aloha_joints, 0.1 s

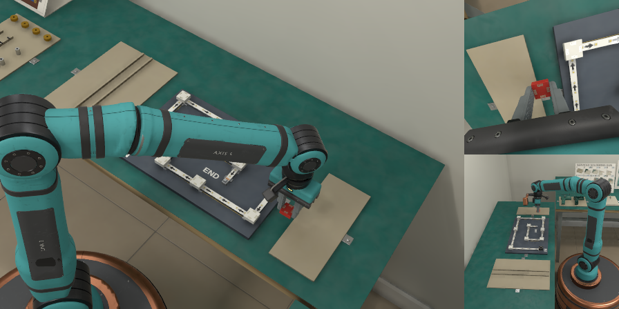R joints 56 -1 111 0 70 -42, 377 -468 59, 0 -1 -100, 24 97 -1, 29. Camera -392 -541 1179, 60 18 -78, 36 -93 7
[0.973, -0.025, 1.945, -0.005, 1.215, -0.729, 0.27]

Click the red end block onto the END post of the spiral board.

[0.889, -0.092, 1.999, -0.001, 1.232, -0.646, 0.00]
